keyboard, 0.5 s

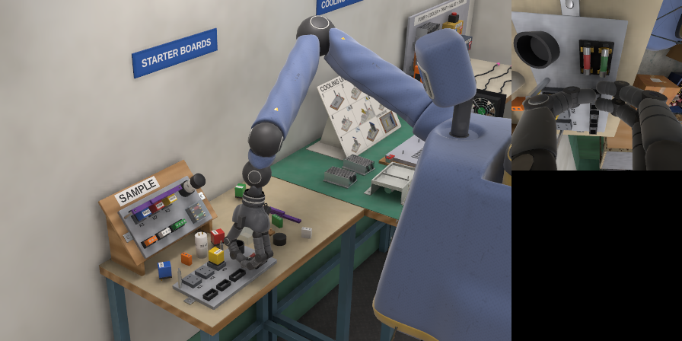R -41 1033 1495, -13 98 -16, 78 0 -62, 0, tips 0 -13 159, 15 8 160, -15 9 160. Camera 1069, -1 45 89, 100 1 0

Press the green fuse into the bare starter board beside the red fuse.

> d6 f1 w7 thumb 0 16 -11 index 0 -14 -8 middle 0 -14 -8
